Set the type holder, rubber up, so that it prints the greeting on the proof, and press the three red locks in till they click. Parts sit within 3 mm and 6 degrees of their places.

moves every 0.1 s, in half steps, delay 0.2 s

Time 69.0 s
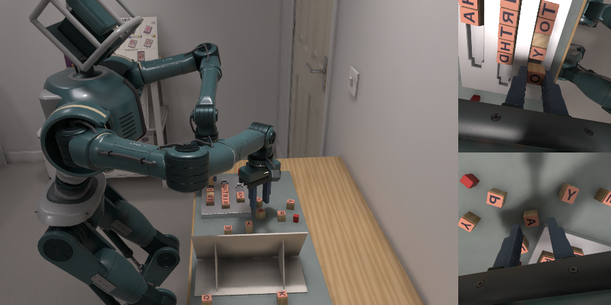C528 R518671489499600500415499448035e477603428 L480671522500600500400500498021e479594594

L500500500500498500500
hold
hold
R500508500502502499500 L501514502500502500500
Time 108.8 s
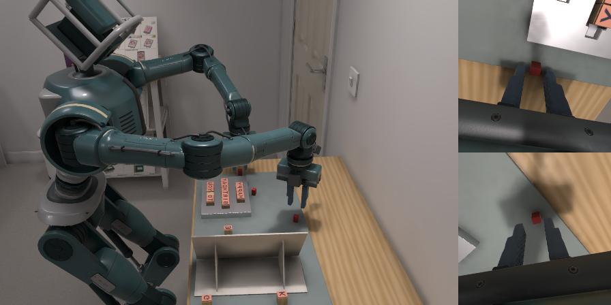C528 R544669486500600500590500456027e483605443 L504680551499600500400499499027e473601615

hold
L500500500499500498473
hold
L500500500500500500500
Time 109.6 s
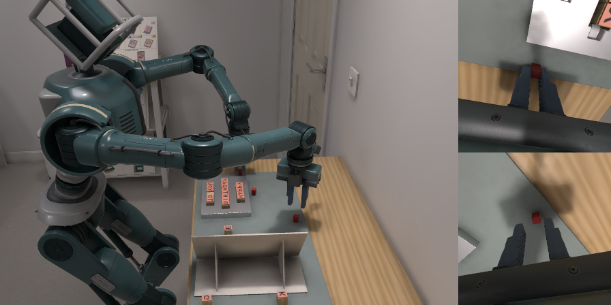C528 R544670486500600500590500456027e483605443 L504680551500600500400500499013e473601615

L469450464
L457454448
L454474448500498500500
L458492452e512488467
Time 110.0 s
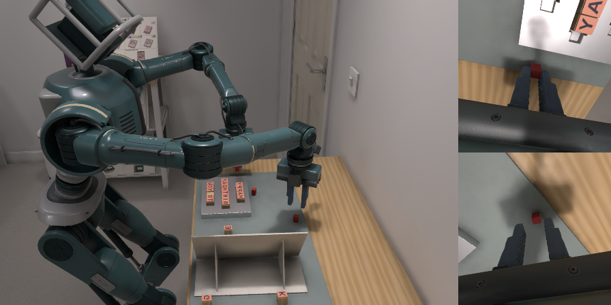C528 R544669486500600500590500456027e483605443 L499672545500600500400500499013e474596612

L473502467e509492475
L486504482
L493504495
L497500499
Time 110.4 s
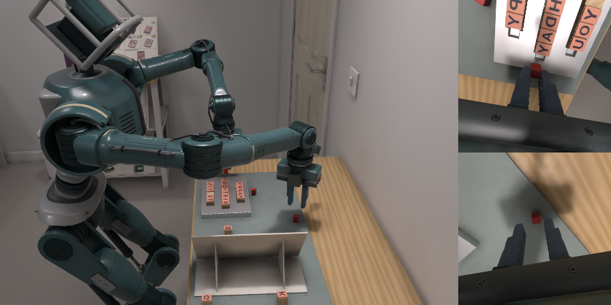C528 R544669486500600500590500456027e483605443 L492670537500600500400500498013e476594607

hold
hold
hold
hold
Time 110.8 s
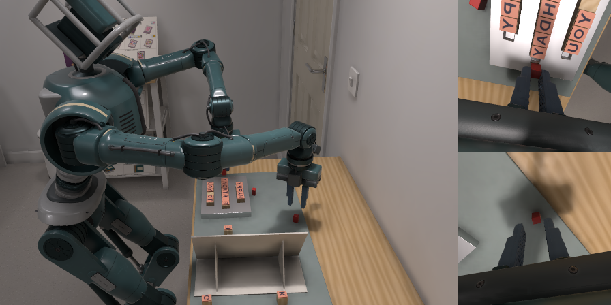C528 R544670486500600500590500456027e483605443 L491670536500600500400500498013e476594607

hold
L501502502
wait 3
L501502497
L499508494
L498516496500498500500
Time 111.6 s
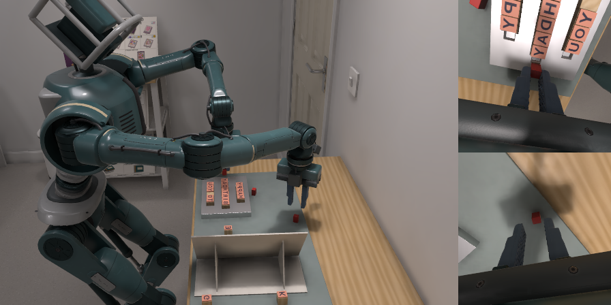C528 R544669486500600500590500456027e483605443 L491670536500600500400500498013e476594607

L499522498
L499528498
L499530498
L500524500
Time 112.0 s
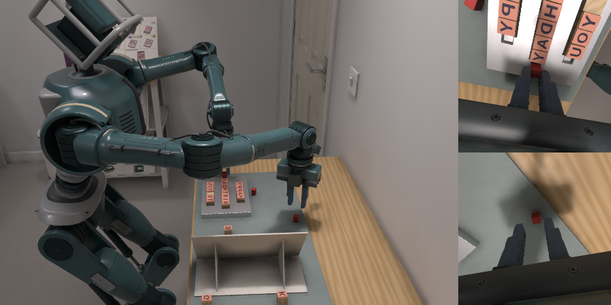C528 R544669486500600500590500456027e483605443 L491675536500600500400500497013e477597606

L500522500
L500518500
L500520500
L501522502
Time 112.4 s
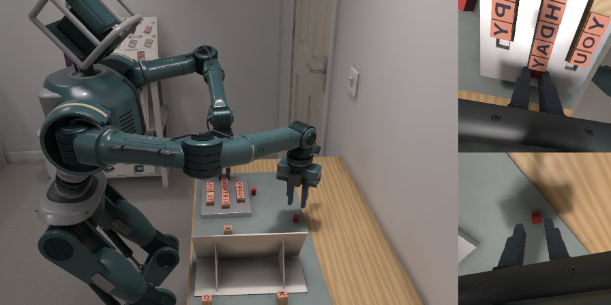C528 R543669486500600500590500456027e483605443 L491679535500600500400500497013e477599605

L501524502
L501526502
L500524500
L500518500
L500512500
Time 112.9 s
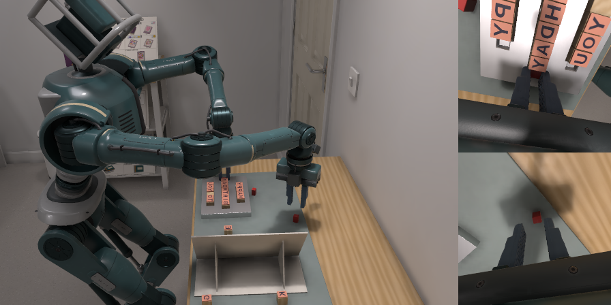C528 R543669486500600500590500456027e483605443 L491679535501600500400501497013e477599605

R503500501 L500508500
hold
L500506500
hold
hold
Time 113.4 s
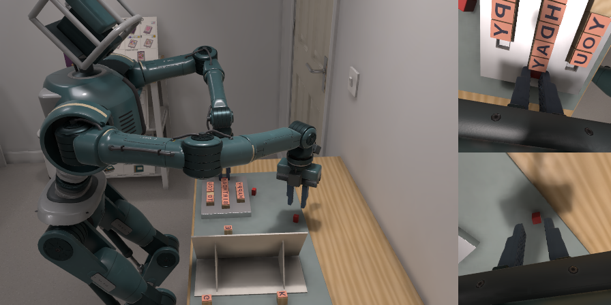C528 R544669486500600500590500456027e483605443 L491679535500600500400500497013e477599605

L500504500501500502509
L500502500
L500500500500500500500
hold
L500498500
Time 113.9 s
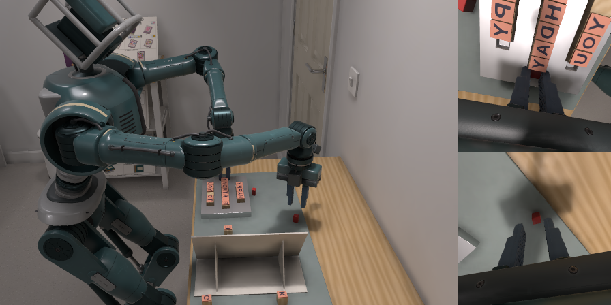C528 R544669486500600500590500456027e483605443 L491679535500600500400500497013e477599605

L500496500
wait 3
R501514497 L500496500500500500510
R501530497
R501538497
R502536499
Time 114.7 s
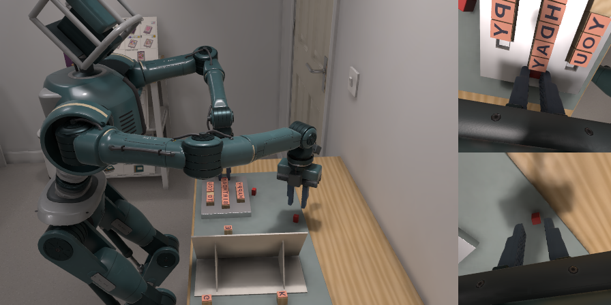C528 R544671486500600500590500456027e483607443 L491678535500600500400500497023e477599605

R500530500
R500518500500500500473
R500510500
hold
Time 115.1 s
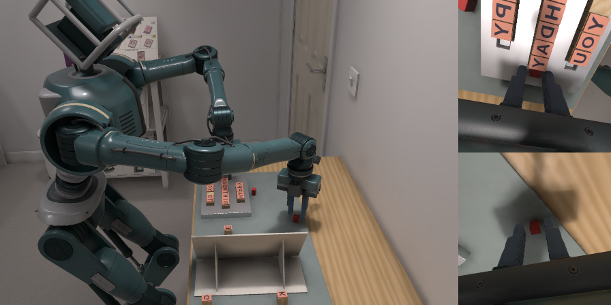C528 R544678486500600500590500456027e483610444 L491678535500600500400500497023e477599605

hold
hold
hold
R498496501 L501496502
